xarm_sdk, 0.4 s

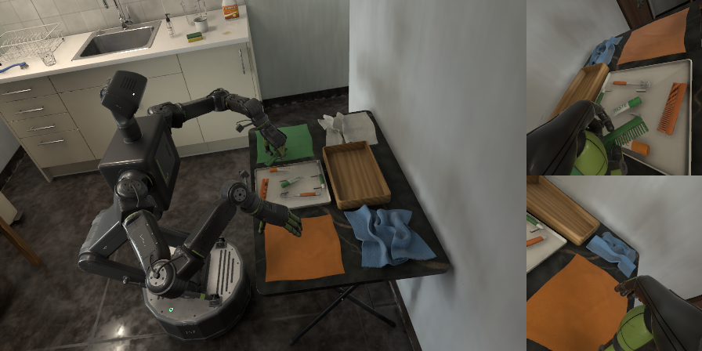R 495 -287 125, 0 0 -100, 100 0 0, 96, tips 15 -12 123, 21 106 124, 4 106 125, -13 107 122, -28 104 102. L 489 133 74, -1 0 -100, -75 66 1, 13, tips 17 -27 106, 18 -66 108, 6 -45 64, -10 -42 58, -22 -41 52. Base. Camera 576 -1039 1029, -10 74 -66, 99 0 -15
right.set_servo_cartesian([494.9, -286.6, 124.8, -179.8, -0.1, 90.0])
right.set_gripper_position(850)
right.move_thumb(14.9, -12.0, 123.1)
right.move_index(21.1, 105.6, 124.2)
right.move_middle(3.9, 106.3, 125.3)
right.move_ring(-12.6, 106.7, 121.6)
right.move_little(-28.2, 104.3, 102.2)
left.set_servo_cartesian([488.8, 132.6, 73.9, 179.6, -0.3, -131.3])
left.set_gripper_position(117)
left.move_thumb(17.4, -27.2, 106.4)
left.move_index(17.9, -65.9, 107.6)
left.move_middle(6.2, -44.8, 64.0)
left.move_ring(-10.4, -41.6, 57.8)
left.move_little(-21.6, -41.2, 52.4)
base.move(0.0, 0.0, 0.0)

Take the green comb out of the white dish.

right.set_servo_cartesian([494.8, -286.4, 124.9, -179.9, 0.0, 90.0])
left.set_servo_cartesian([492.9, 200.1, 74.5, 179.8, 0.0, -115.8])
left.set_gripper_position(0)
left.move_thumb(17.9, -29.5, 105.4)
left.move_index(18.4, -62.1, 106.1)
left.move_middle(6.2, -44.9, 64.0)
left.move_ring(-9.8, -41.1, 58.2)
left.move_little(-20.8, -40.8, 52.9)
